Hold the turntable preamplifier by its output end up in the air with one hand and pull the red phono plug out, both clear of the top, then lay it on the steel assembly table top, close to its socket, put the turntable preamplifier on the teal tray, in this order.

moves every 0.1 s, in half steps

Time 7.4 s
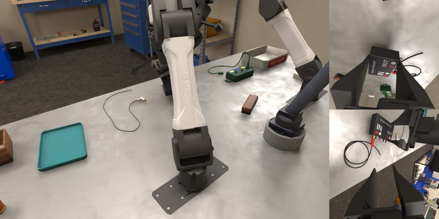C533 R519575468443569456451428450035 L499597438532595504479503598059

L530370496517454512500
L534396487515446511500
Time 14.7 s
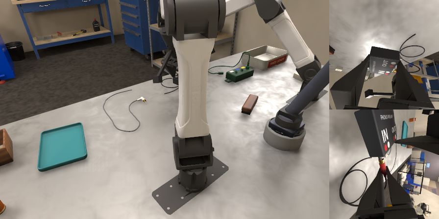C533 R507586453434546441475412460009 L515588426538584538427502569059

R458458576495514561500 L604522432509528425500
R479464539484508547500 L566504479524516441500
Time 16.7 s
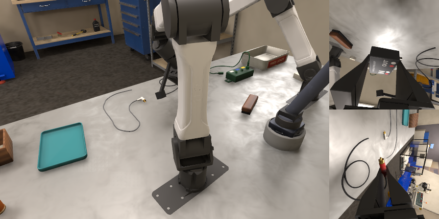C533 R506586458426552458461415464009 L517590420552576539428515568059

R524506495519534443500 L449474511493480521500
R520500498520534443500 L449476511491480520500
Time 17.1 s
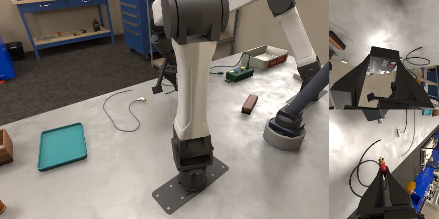C533 R508589457436571470438430465009 L511588420543582539422511562059

R527492499521536446500 L446482514490480522500
R529494499520536445500 L448486510489480521500
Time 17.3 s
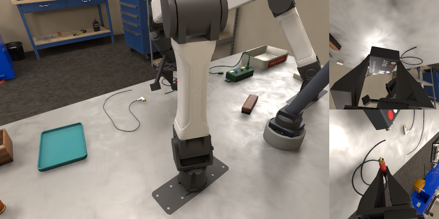C533 R509590457443579477429438467009 L509587421538584539420509559059

R531502498520536443500 L446486509489480521500
R533514499519534443500 L444484508489480521500
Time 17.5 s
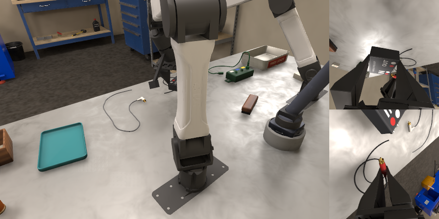C533 R510588456449585483421447469009 L506587421533587537418507556059

R536538498518534440500 L443484510489478521500
R538564497515532437500 L444484508489480521500
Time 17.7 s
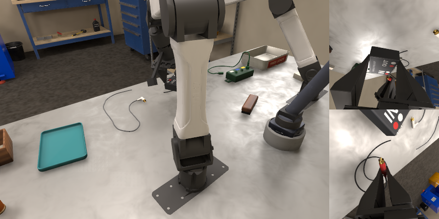C533 R511587456456589490415455472009 L503587421528589536415505553059

R541584496510530437500 L450484509491480520500
R541588496509528440500 L457486508493484516500
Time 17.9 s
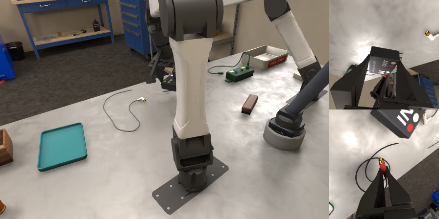C533 R512593456467594493409466477009 L500586421523591535414503550059

R537572496506524450500 L466488507
R527548499507518464500
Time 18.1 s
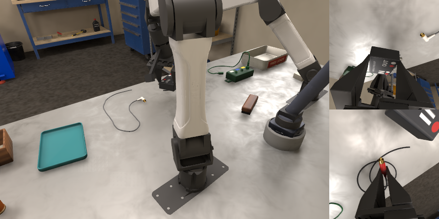C533 R515598455478597495405477481010 L499586421520592534412501548059

R517528501506514476500
L487490510501494503500
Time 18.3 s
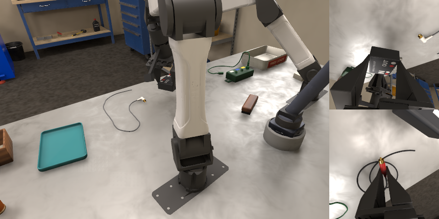C533 R516599455482598497403482483010 L498586421519593533412501548059

hold
L490488513
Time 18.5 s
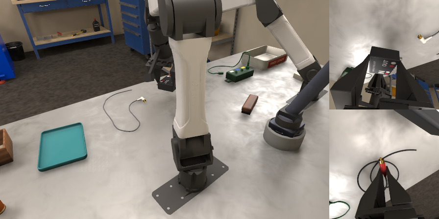C533 R517599455484599498403483485010 L498586421519593533412501547059

R499508497502502495500
hold
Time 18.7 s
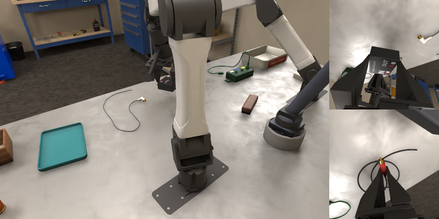C533 R517599456484599498402484485010 L498586421519593532412501547059

R498508495
R497510481503500499500
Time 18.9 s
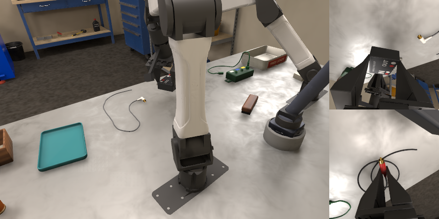C533 R517599455484599498402484485010 L498586421519593532412501547059

R500512465501502503500
R504518445501502507500
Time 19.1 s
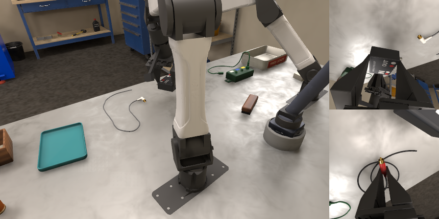C533 R517600454484599498402484485010 L498586421519593532412501547059

R511526430502502510500
R509526439502502510500
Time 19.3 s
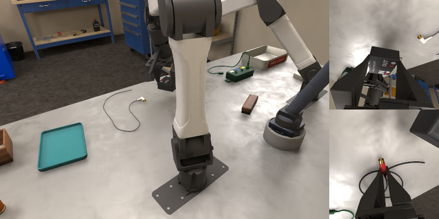C533 R520605449487599496402487485010 L498586421519593532412501547059

R498526460504502511500
R486528483
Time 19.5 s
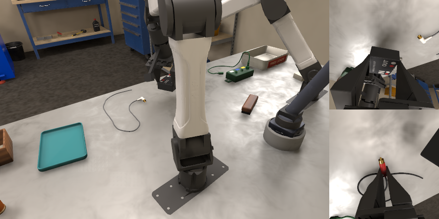C533 R521607445486599496402486484010 L498586421519593532412501547059

R486536498505504509500
R492542503505504504500
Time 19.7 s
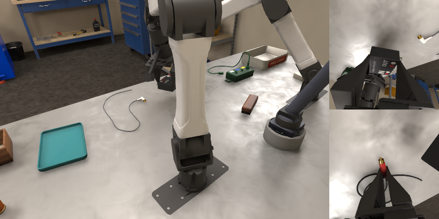C533 R521608445485599497402485485010 L498586421519593532412501547059

R498554504504504500500
R498556504
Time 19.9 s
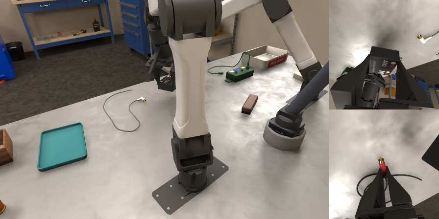C533 R521608445484599497402484485010 L498586421519593532412501547059

hold
R498556504
hold
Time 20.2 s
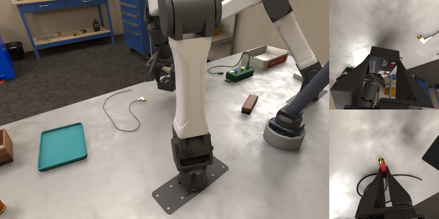C533 R521608445484599497403484485010 L498586421519593532412501547059

R498556504503502497516
hold
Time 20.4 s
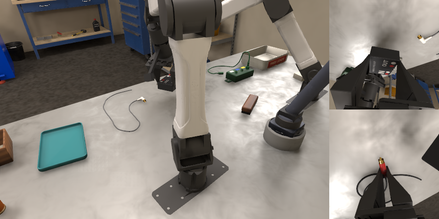C533 R519608445482598497403482485020 L498586421519593532412501547059

hold
hold
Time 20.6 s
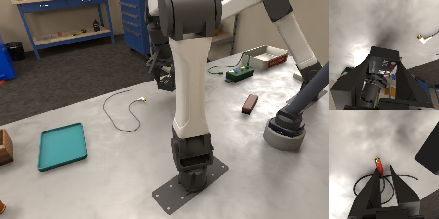C533 R519608444481598497403481485026 L498586421519593532412501547059

R515556506
R515544506
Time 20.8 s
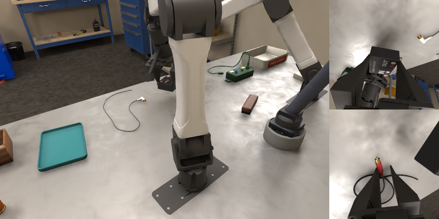C533 R519608444481598497403481485026 L498586421519593532412501547059

R516528507 L490490513
R520504509504500491500 L479490504504494502500
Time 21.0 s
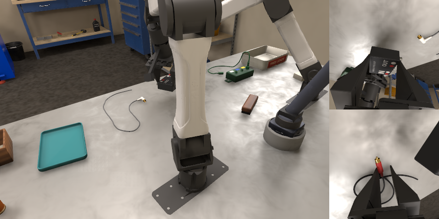C533 R519608445481598497403481485026 L498586421519593532412501547059

R522478510505500493500 L464490493504490502500
R526450511 L436490472505484502500
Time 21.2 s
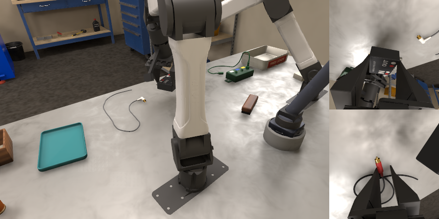C533 R519607445481598497403481485025 L497586420518593533411501546059

R530424511504498495500 L409490449506478501500
R541396511 L388490427506474501500
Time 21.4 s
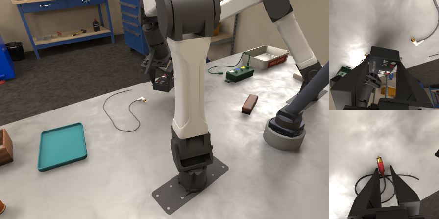C533 R521607445484599497402483485026 L492586419516593533409501542059

R545374513504496502500 L377488411508474501500
R556366516502496505500 L376484409509476500500
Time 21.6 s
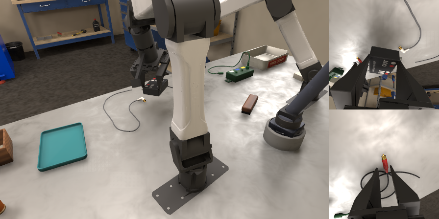C533 R523602445485599497402485485026 L483587413513593534406501534059

R574374515500496504500 L378482410511478500500
R588394512497498501500 L382486409510480498500
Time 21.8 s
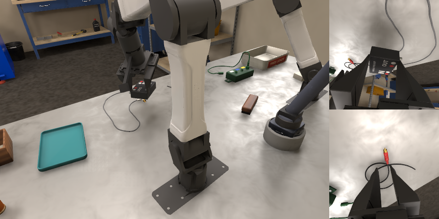C533 R526593446483599497403483484026 L474586407510593536404500526059

R593418506495498498500 L383488407510480498500
R590446498 L386490406510480498500
